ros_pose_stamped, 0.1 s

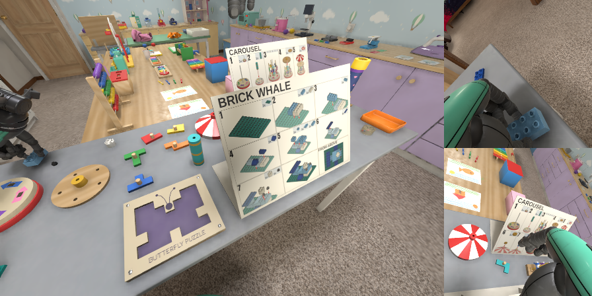R 545 15 394, 0 0 -100, 100 0 0, 96, tips 15 -12 123, 21 106 124, 4 106 125, -13 107 122, -28 104 102. L 516 698 33, 1 -1 -100, 32 -95 1, 14, tips 15 -26 124, 15 -66 125, 7 -44 70, -10 -40 62, -21 -39 56. Base. Head 5 28. Camera 216 8 402, 71 8 -70, 8 -100 -2
right_pose: {position: {x: 0.5448, y: 0.0152, z: 0.3938}, orientation: {x: -0.707, y: -0.707, z: 0.001, w: 0.000}}
right_gripper: {position: 0.0960}
right_thumb: {thumb_x: 0.0149, thumb_y: -0.0120, thumb_z: 0.1231}
right_index: {index_x: 0.0211, index_y: 0.1056, index_z: 0.1242}
right_middle: {middle_x: 0.0039, middle_y: 0.1063, middle_z: 0.1253}
right_ring: {ring_x: -0.0125, ring_y: 0.1067, ring_z: 0.1216}
right_little: {little_x: -0.0282, little_y: 0.1044, little_z: 0.1022}
left_pose: {position: {x: 0.5156, y: 0.6984, z: 0.0327}, orientation: {x: 0.987, y: 0.161, z: 0.003, w: 0.004}}
left_gripper: {position: 0.0138}
left_thumb: {thumb_x: 0.0149, thumb_y: -0.0262, thumb_z: 0.1242}
left_index: {index_x: 0.0147, index_y: -0.0661, index_z: 0.1253}
left_middle: {middle_x: 0.0067, middle_y: -0.0439, middle_z: 0.0695}
left_ring: {ring_x: -0.0097, ring_y: -0.0401, ring_z: 0.0618}
left_little: {little_x: -0.0206, little_y: -0.0390, little_z: 0.0558}
base: {forward: 0.0000, left: 0.0000, turn_left: 0.000}
head: {pan: 0.086, tilt: 0.490}

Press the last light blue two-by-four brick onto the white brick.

right_pose: {position: {x: 0.5443, y: 0.0148, z: 0.3942}, orientation: {x: -0.707, y: -0.707, z: 0.000, w: 0.000}}
left_pose: {position: {x: 0.5120, y: 0.6731, z: 0.0552}, orientation: {x: 0.993, y: 0.114, z: 0.002, w: 0.004}}
left_gripper: {position: 0.0002}
left_thumb: {thumb_x: 0.0189, thumb_y: -0.0587, thumb_z: 0.1113}
left_index: {index_x: 0.0211, index_y: -0.0344, index_z: 0.1116}
left_middle: {middle_x: 0.0067, middle_y: -0.0439, middle_z: 0.0665}
left_ring: {ring_x: -0.0097, ring_y: -0.0401, ring_z: 0.0588}
left_little: {little_x: -0.0201, little_y: -0.0397, little_z: 0.0542}
base: {forward: 0.0002, left: 0.0000, turn_left: 0.000}
